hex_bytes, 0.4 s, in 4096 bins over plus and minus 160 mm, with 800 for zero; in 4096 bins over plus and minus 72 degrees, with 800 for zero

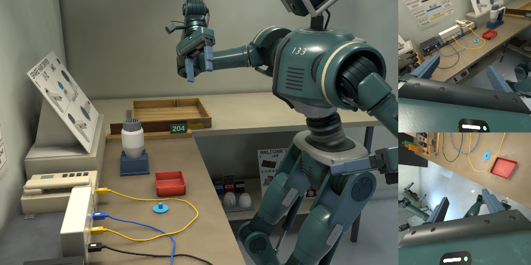R 1 254 1202, 7 81 -58, -61 50 62, 78. L 296 370 783, -87 36 34, 47 39 79, 110. Base. Camera 623, 0 34 94, 100 0 0

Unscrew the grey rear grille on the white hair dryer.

96FC928736BD7B2B334A7800800800800800800000800800800
